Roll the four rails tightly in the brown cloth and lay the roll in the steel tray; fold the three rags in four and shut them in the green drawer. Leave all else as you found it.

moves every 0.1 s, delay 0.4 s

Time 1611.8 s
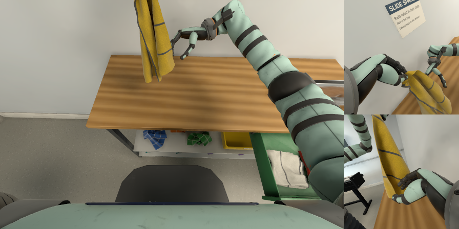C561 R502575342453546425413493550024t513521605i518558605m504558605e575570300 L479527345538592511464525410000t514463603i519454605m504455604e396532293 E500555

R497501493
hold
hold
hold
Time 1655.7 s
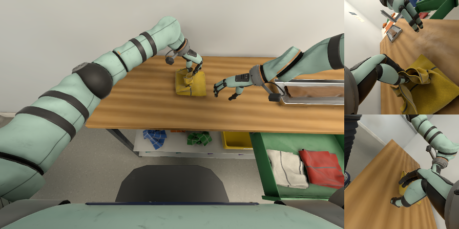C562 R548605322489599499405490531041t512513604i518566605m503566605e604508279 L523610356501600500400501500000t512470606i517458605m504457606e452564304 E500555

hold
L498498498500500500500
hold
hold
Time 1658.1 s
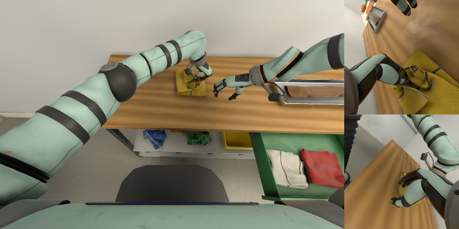C562 R548605322489599499405490531041t512513604i518566605m503566605e603508279 L529619355477596515403477499000t512470606i517458605m504457606e465562301 E500555

L499499498500500489500t501495498i501498500m501499498
L503499498500500490500t500502499i500493499m501493499
L507498498500500493500t500500499i500497499m500497499
L509498497500499494500t500506500i500492499m500492500
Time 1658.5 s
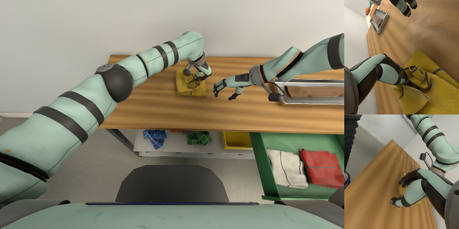C562 R548605322489599499405489531041t512513604i518566605m503566605e603508279 L530619355483597515401483499000t512470606i517458605m503457607e461564302 E500555

L509499497501499494500t500503500i500497500m500497500e503501498
L508499498501499494500t500508500i500493500m500493500
L507498498500499494500t500503500i500498500m500498500
L507499498500499494500t500507500i500494500m500494500
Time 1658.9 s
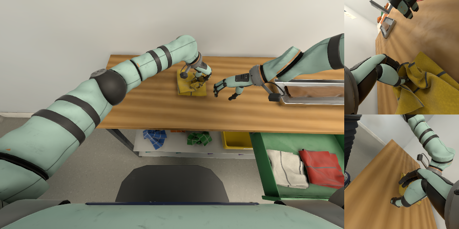C562 R548605322489599499405490531041t512513604i518566605m503566605e604508279 L532619355497599515400497499005t513469604i518452605m504452605e457568302 E500555

L508498498500499494500
L509497497500498493500
L509497497501498491500
L508496497501498490500
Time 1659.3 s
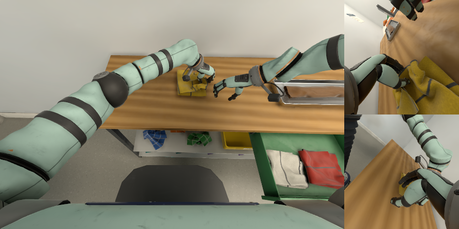C561 R548605322489599499405490531041t512513604i518566605m503566605e604509280 L537620355505599515400506497017t512475604i518446605m504446605e458569301 E500555

L507494497501497491500
L503486495499497493500
L498476494497497494500t500499500i500501500m500501500
L494472494496497494500
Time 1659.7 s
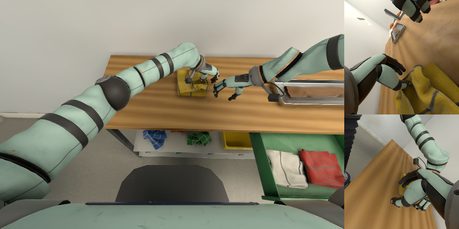C561 R548605322489599499405490531041t512513604i518566605m503566605e603509280 L541620354516598515402517495025t512480604i518442605m504442605e458572300 E500555

L494474494497497495500
L496484495498499497500
hold
hold
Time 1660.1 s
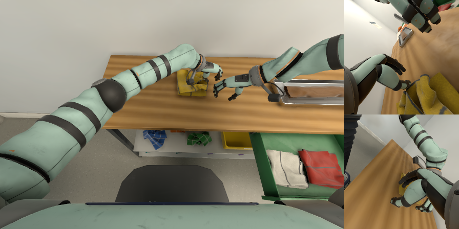C561 R548605322489599499405489531041t512513604i518566605m503566605e603509280 L544614353526595515404527490025t512480604i518442605m504442605e453574300 E500555

hold
hold
hold
L499498499
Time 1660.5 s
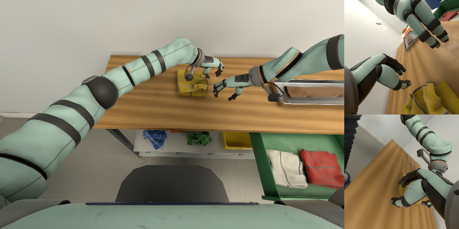C561 R548605322489599499405490531041t512513604i518566605m503566605e604509280 L543607352530595512406532487024t512479604i518442605m504443605e449573301 E500555

L499498500
hold
hold
hold
L488495504499497500500t500498500
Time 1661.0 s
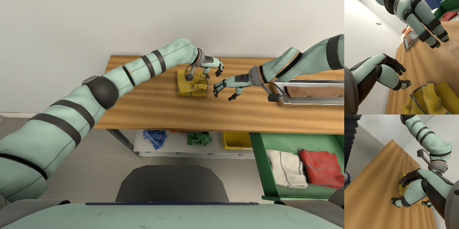C561 R548605322489599499405490531041t512513604i518566605m503566605e604509280 L543607352530595512406532487024t512479604i518442605m504443605e449573301 E500555

L478492509497495500500t501493499i500503500m500502500
L475491511497495501500t500498500i500501500m500501500
L475492512497495501500t501494498i500504499m500502499
L476492511497495501500t500502500i500501500m500501500
L476492511497495501500t500502500
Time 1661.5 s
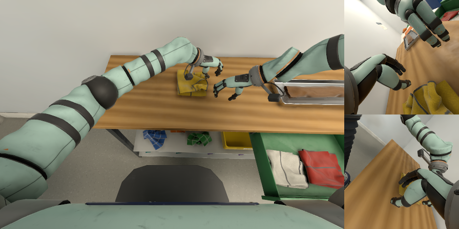C561 R548605322489599499405489531041t512513604i518566605m503566605e603509280 L541607353530595512406531485024t512479604i518442605m504443605e447572302 E500555

L477494514497494501500t500499500
L478498517497493502500t500501501m500501501
L480499518497493502500t500498500i500502500m500501500
L480499518498493502500t500500501i500501500m500502500
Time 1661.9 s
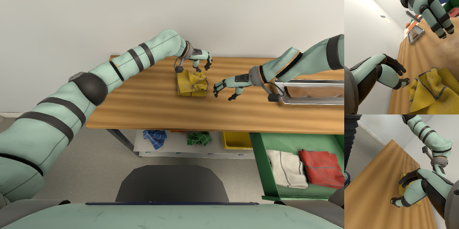C561 R548605322489599499405490531041t512513604i518566605m503566605e604509280 L530604358528596510407529476016t513474603i518446605m504444605e441570303 E500555

L479499518498493502500t500497499i500502499m500502499
L480499516498493502500t500501500i500500501m500501500
L487499509499495502500
L495498502i500500501
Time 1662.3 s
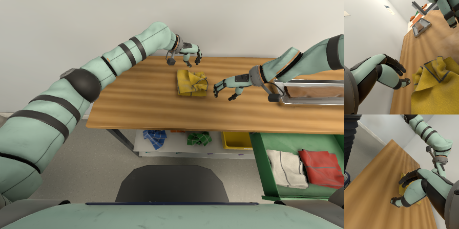C561 R548605322489599499405490531041t512513604i518566605m503566605e604509280 L521603366525597507410526466017t513475604i518445605m504445605e438568304 E500555

hold
hold
hold
hold
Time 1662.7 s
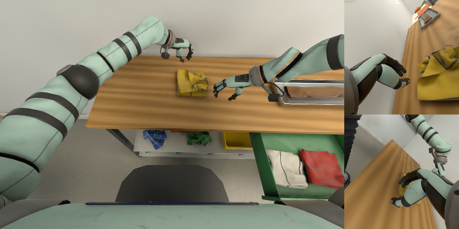C561 R548605322489599499405490531041t512513604i518566605m503566605e604509280 L513603373521598507412522457015t513474604i518446606m504446605e438566304 E500555

hold
L500499498
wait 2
L499498499
hold
